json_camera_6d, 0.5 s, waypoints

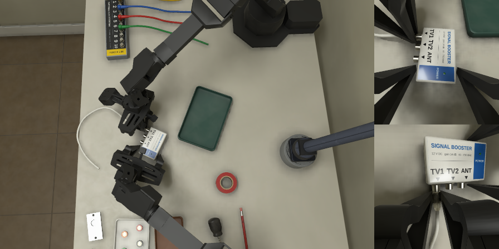R -138 11 965, 3 53 85, -38 79 -48, 11. L -119 89 943, 20 -32 93, 92 39 -6, 66. Camera 955, 0 -25 -97
{"right": {"position": [-0.138, 0.011, 0.965], "rotation": [0.924, 0.307, -0.230, -0.382, 0.791, -0.478], "gripper": 0.011}, "left": {"position": [-0.119, 0.089, 0.943], "rotation": [0.346, -0.860, -0.374, 0.917, 0.394, -0.057], "gripper": 0.066}}

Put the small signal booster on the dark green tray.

{"right": {"position": [-0.138, 0.010, 0.965], "rotation": [0.923, 0.307, -0.230, -0.382, 0.791, -0.478], "gripper": 0.001}, "left": {"position": [-0.119, 0.088, 0.943], "rotation": [0.346, -0.860, -0.374, 0.917, 0.394, -0.057], "gripper": 0.045}}
